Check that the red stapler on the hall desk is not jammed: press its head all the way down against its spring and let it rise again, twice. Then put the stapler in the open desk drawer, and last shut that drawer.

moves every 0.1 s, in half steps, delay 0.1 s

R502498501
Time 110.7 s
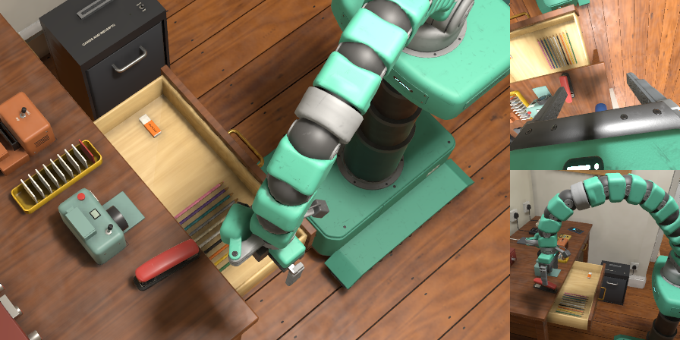C566 R524866367501600500564499423110e552768410

R496502505497500503500
R484506507492498510500
R471512508484496517500
R462516508478494523500
R459516511474492526500
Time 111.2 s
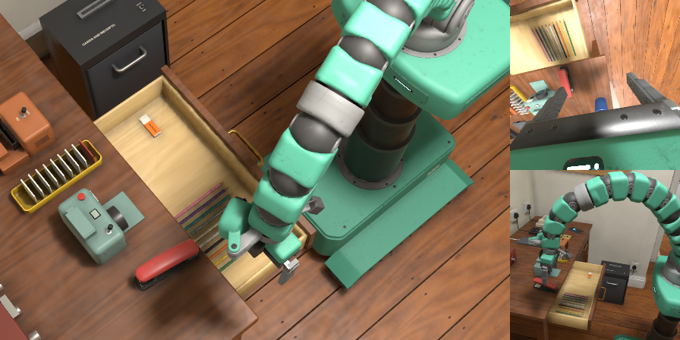C566 R520869368492599492566499425110e552767413

R456516512472492525460
R456520512472492525460
R456518512473492528460
R457516510473494528460
R456516512472494527460
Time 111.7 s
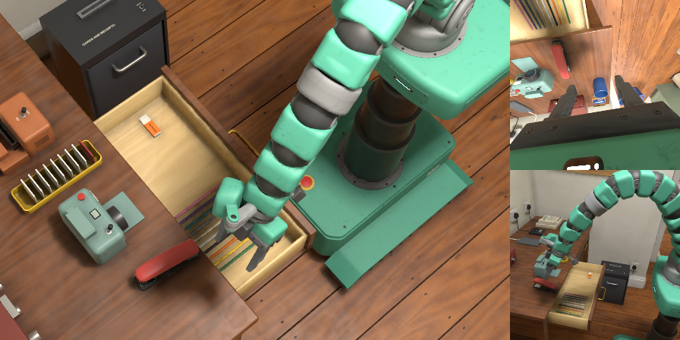C566 R508875371471590467571498430055e552768422

R456518512472494527460
R456514512472496527470
R455518514472498527500
R452520517472498527500
R442524521474504526500
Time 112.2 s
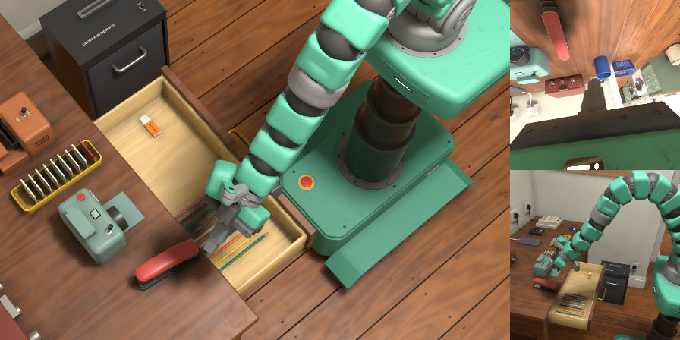C566 R496881375453569446574498433000e547778427

R430532528477514525500
R424548523487520516500
R419560508497526503500
R422570490504526495500
R428570475507522494500
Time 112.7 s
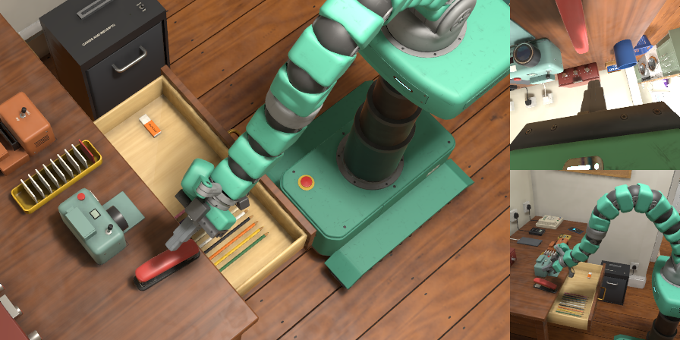C566 R476893379436557448563499422000e537797424

R444560473505516493500
R460544477502510494500
R477526486502506496500
R492508493
hold
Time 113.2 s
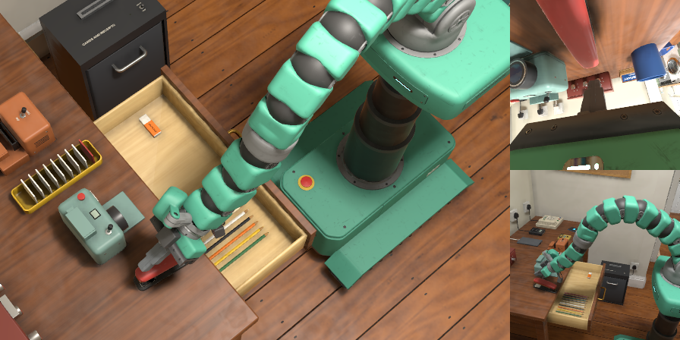C566 R464906374434562457554500416000e530811416

hold
hold
hold
R502496501
R502494501
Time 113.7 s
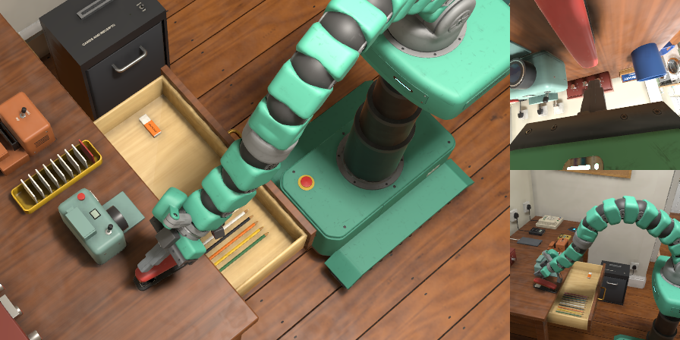C566 R464906374434562457554500416000e530811416

hold
hold
R499500502
R497516501500498500500
R493532501500496500500
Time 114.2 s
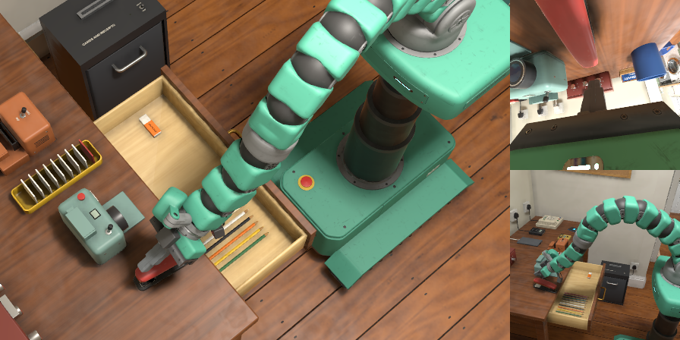C566 R464907374434561457554500416000e530811416

R495538502
R499534502
R502530501
R504532502
R504536502
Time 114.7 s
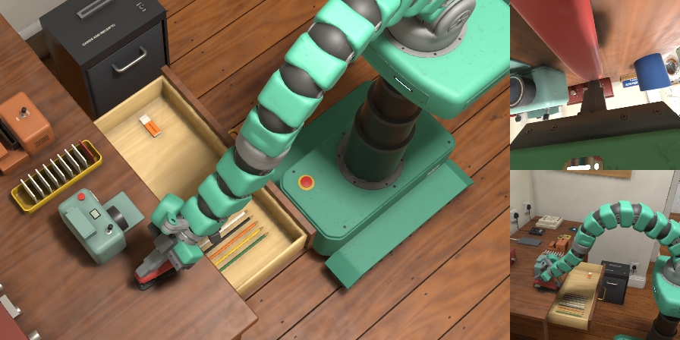C566 R462915373434561456555500417000e526819416

R505536504
R505528504
R505524504
R498500499500500500510
R500498500501500498505
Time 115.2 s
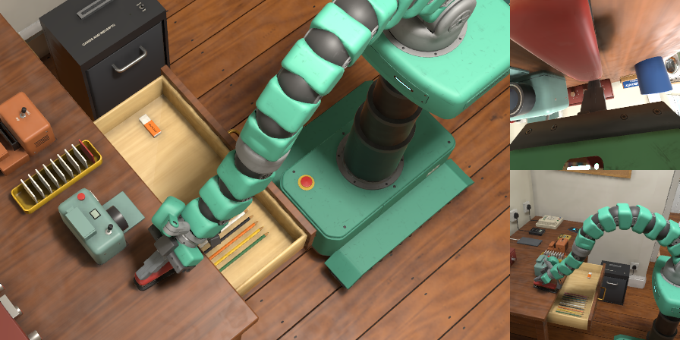C566 R462918373433559455555500417000e526823415

hold
hold
hold
hold
R504506502
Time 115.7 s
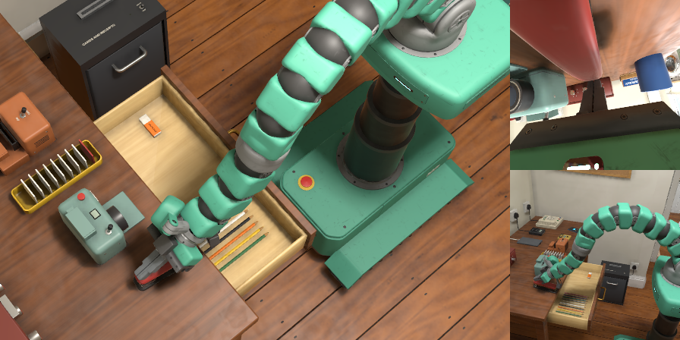C566 R462916373432558455555499417000e526822416

hold
R503504503
hold
R502504501
R502504501
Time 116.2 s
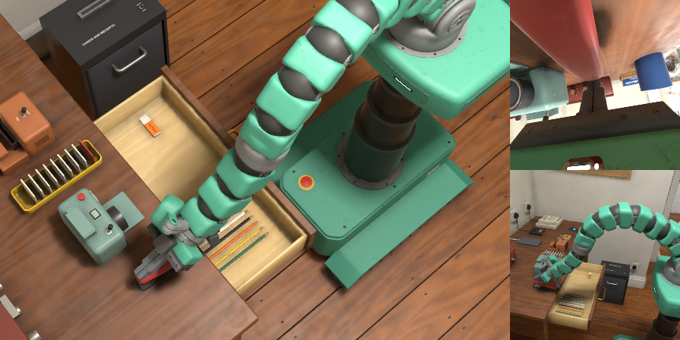C566 R462916373433558455555499417000e526821416

R504502502
R504502502
R502502501
hold
hold
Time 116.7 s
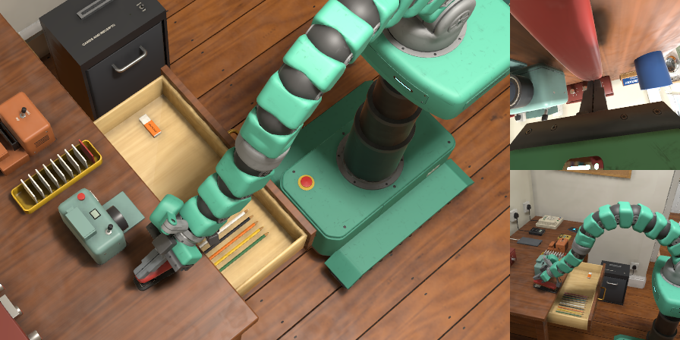C566 R461915373433559455555499417000e526820416

R507490505503500497500
R508474506504500495500
R508466506504500495500
R507466505504500495500
R506476502
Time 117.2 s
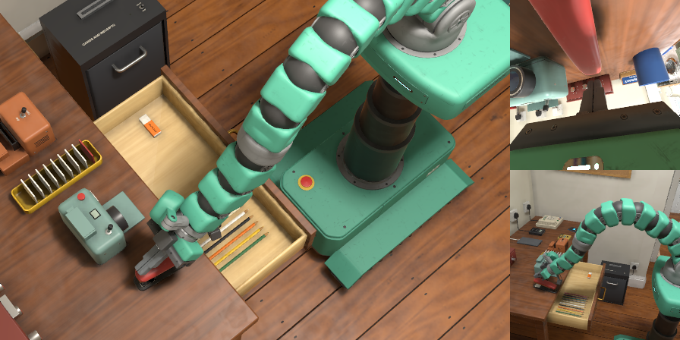C566 R463910374434561456555500417000e527815416

hold
hold
hold
R499518502
R497536501499500502500
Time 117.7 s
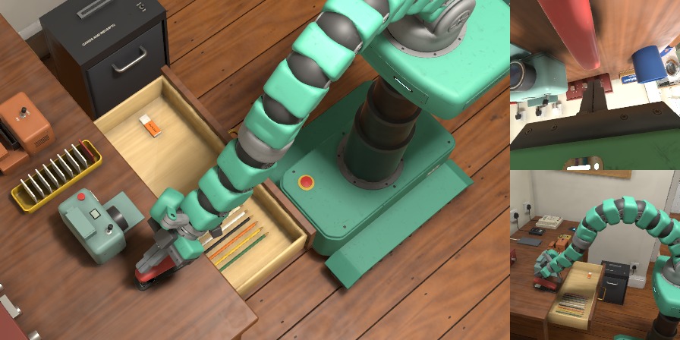C566 R463908374435562457555500417000e528812417

R499540502
R502532501
R504534502
R502536501
R503528503
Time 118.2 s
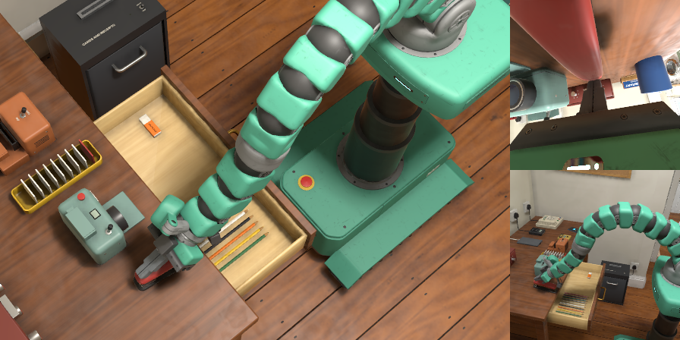C566 R462917373434560456555500417000e526820416

hold
hold
R503502503
R505486504504500495540
R506470507503500497540
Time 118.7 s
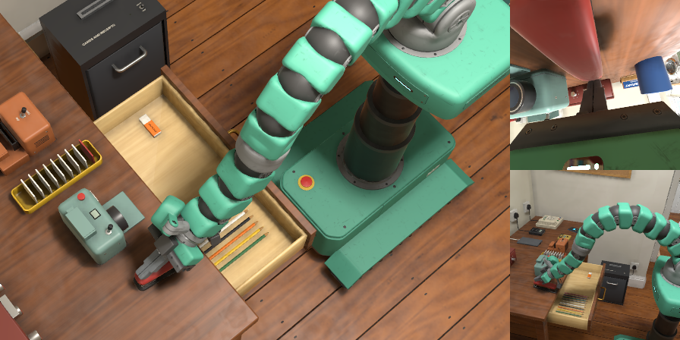C566 R462916373433560456555500417000e526822416

R509464510501500498540
R514470512500500500540
R517476511498500504540
R512486507
hold
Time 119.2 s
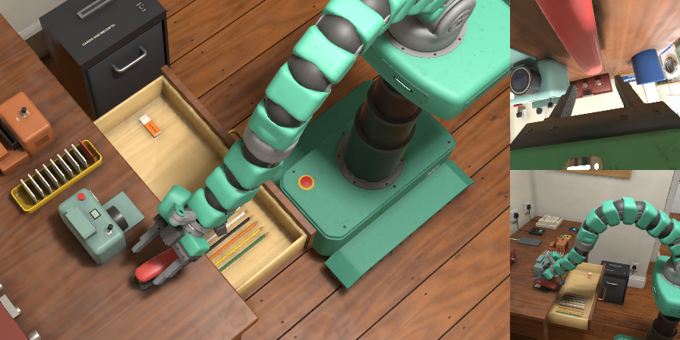C566 R466909376433559455556500417070e529814417

hold
hold
hold
hold
R502516501
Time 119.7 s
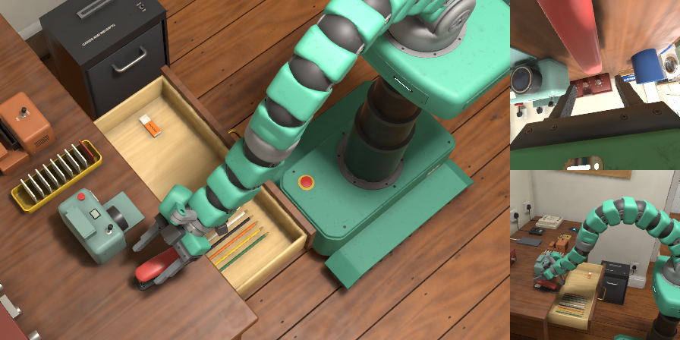C566 R466909376433559455556500417070e530814417

R504534502497500501500
R504544502
R504544502
R503538499
R500532500
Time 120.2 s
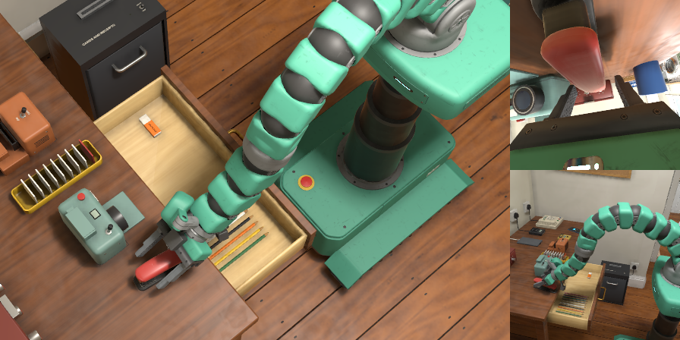C566 R466920376433559455556500417070e528822416

R500516500
hold
hold
R500494500500500500460
R500496500500500500460
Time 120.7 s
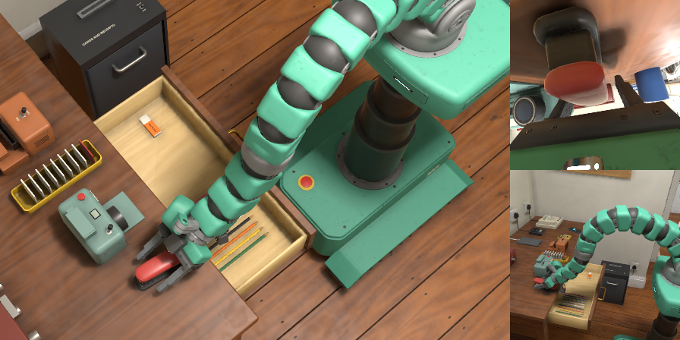C566 R466923376433558455556500417070e527827415

R500496500500500500460
R502496501500500500460
R500496500500500500490
R500496500500500500490
R499496502500500500490
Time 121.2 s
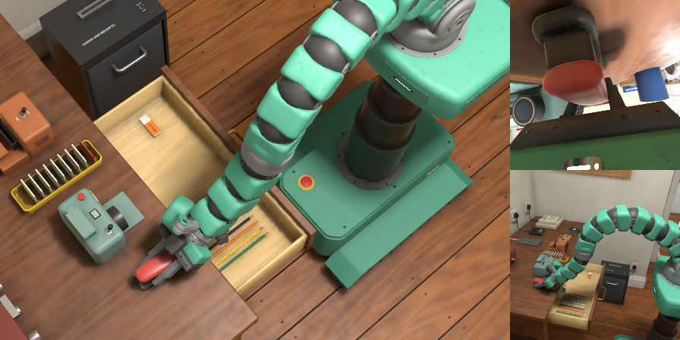C566 R466923376433559455556500417035e527827415

hold
hold
R502496501
hold
hold
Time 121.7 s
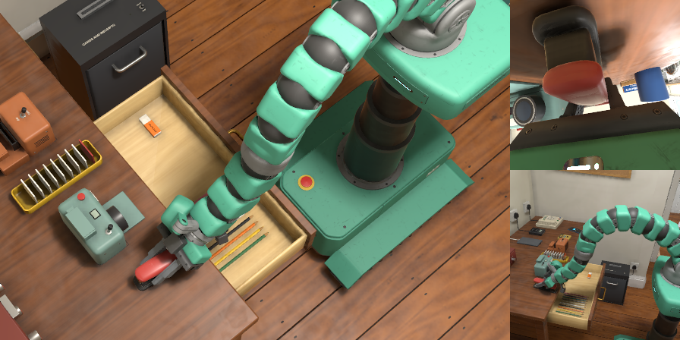C566 R466923376433559455556500417035e527827415

hold
R507472505
R513450510
R517442511
R515452511
